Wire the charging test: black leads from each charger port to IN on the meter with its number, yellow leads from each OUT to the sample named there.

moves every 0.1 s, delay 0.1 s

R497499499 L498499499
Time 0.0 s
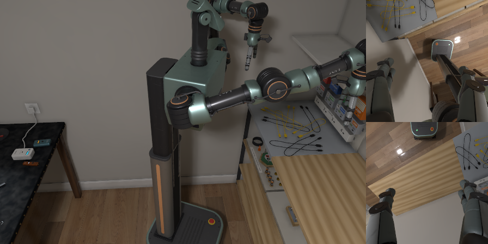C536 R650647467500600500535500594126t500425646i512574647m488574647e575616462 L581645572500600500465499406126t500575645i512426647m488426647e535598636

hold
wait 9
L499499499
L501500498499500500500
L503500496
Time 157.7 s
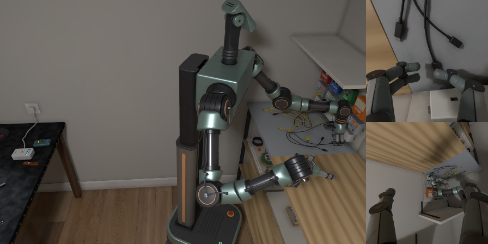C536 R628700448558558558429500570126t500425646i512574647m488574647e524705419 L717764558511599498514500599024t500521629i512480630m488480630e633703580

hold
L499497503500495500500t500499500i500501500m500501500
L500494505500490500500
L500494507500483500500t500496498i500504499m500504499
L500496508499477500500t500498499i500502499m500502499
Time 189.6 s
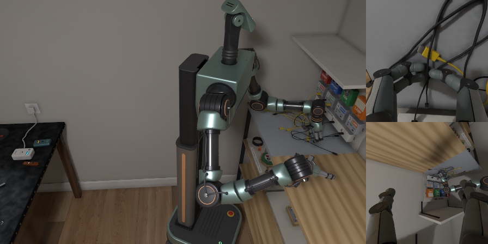C536 R627700448558558558429500570126t500425646i512574647m488574647e524705419 L693770572517598503485500599005t500512630i512489631m488490631e608719599

L499499500t500496500i500505500m500506500
Lt500496500i500505500m500506500
Lt500495499i500506499m500506499
Lt500495499i500506499
Lt500499498i500502499m500502498
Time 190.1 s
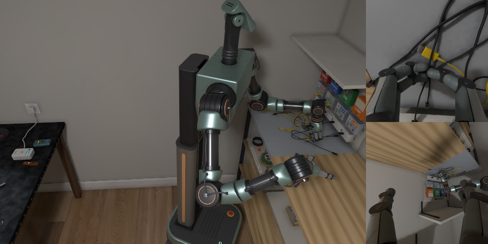C536 R627700448558558558429500570126t500425646i512574647m488574647e524705419 L692770571517598503484500599000t500509631i512494632m488496632e608719598

Lt500496497i500503498m500504497
Lt500494496i500504497m500506497
hold
Lm500505497
hold
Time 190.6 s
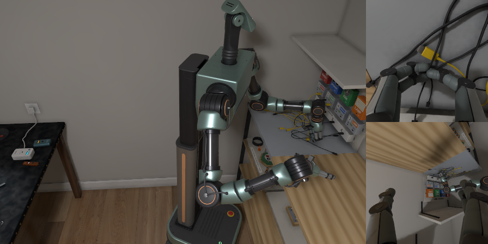C536 R627700448558558558429500570126t500425646i512574647m488574647e524705419 L692770571517598503484500599000t500508630i512495631m488497632e608719598

hold
L499495501500500499500
L498489501
L495481500500501497500
L493472500500502496500
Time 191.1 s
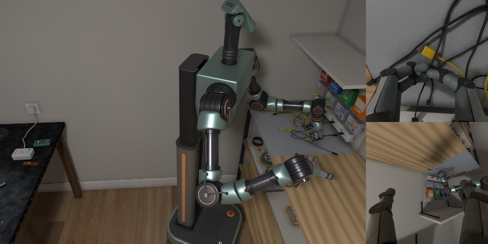C536 R627700448558558558429500570126t500425646i512574647m488574647e524705419 L692767572518598503485500599000t500508630i512495631m488497631e608719600

L490466500500503495500
L488462499501504494500
L486462497501505493500
L486463496501505494500
L485467493500506495500
